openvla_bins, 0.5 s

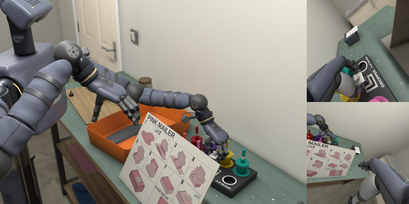R -108 46 953, 2 90 44, 100 -1 -2, 96, tips 15 -12 123, 21 106 124, 4 106 125, -13 107 122, -28 104 102. L 243 215 1337, 2 90 44, -68 -31 66, 29, tips 15 -25 124, 24 -69 125, 6 -69 125, -10 -43 56, -22 -42 50. Base. Camera 1783, -2 -90 -44

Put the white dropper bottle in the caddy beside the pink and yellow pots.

128 128 128 128 128 128 255 128 128 128 128 128 128 128 128 128 128 128 128 128 128 128 127 132 135 103 130 133 37 128 128 128 128 128 128 128 128 128 128 128 128 128 128 128 128 128 128
